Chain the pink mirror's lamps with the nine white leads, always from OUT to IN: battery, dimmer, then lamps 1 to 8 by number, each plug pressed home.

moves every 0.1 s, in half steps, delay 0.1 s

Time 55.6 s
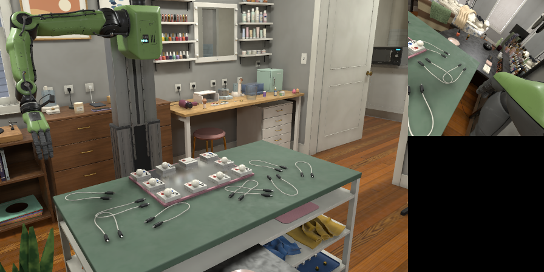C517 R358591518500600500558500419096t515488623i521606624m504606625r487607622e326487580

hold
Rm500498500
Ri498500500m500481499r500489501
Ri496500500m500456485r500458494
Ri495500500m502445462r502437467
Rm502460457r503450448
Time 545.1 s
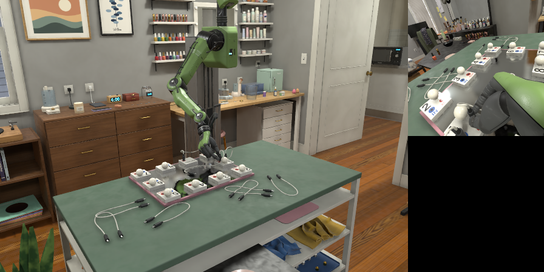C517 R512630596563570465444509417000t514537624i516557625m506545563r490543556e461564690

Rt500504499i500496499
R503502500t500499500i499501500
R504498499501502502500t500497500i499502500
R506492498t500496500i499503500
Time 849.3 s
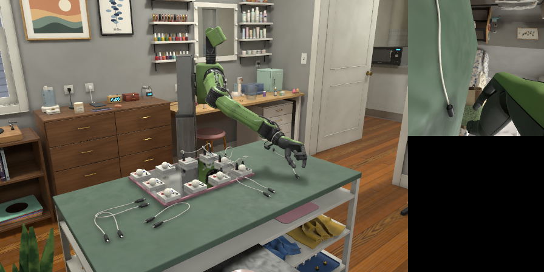C517 R594629564500553415600495497011t514528624i515565626m506543574r490540566e512569636

R493532504505498496500
R488562507509496495500
R491568508506496495500
R500544503502496499500
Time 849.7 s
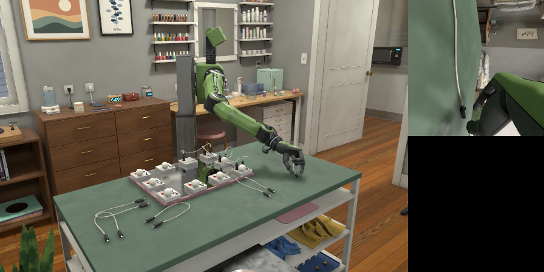C517 R592637565503556418600493498011t514528624i515565626m506543574r490540566e510576637

R503522503
hold
R500504500502500499500t504500501
Rt504503501i500494500
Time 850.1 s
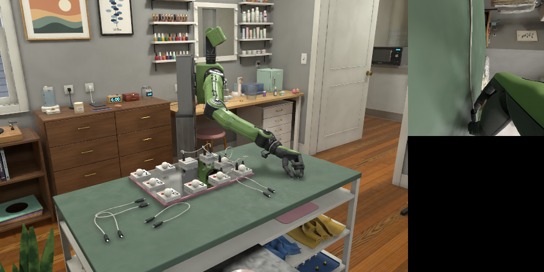C517 R593640565504556417600492500011t512528624i515566626m506543574r490540566e509584639

Rt504505501
Rt504506500i501493500
Rt504508500i501493500
Rt503508499i501492499
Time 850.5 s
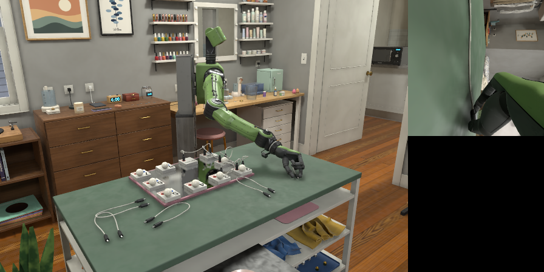C517 R593640566505556418600492500006t512531625i515560626m506543574r490540566e509584639

Rt503507500i501491499
Rt503504499i501493498
Rt503508497i502489496m500500498r500500499
Rt504513495i503485494m500500497r500500497
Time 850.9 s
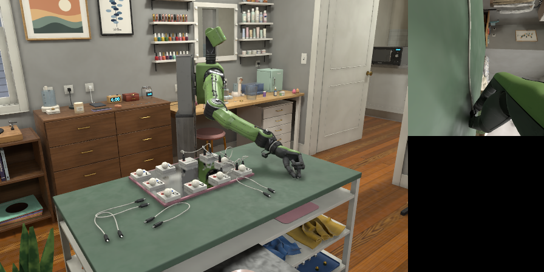C517 R593640566505556418600491500000t512535625i516557627m506543574r490540566e510584639

Rt504516495i502486494m500500497
Rm500500497r500500497
Rt504516495m500500497r500500497
Ri503485494m500500497
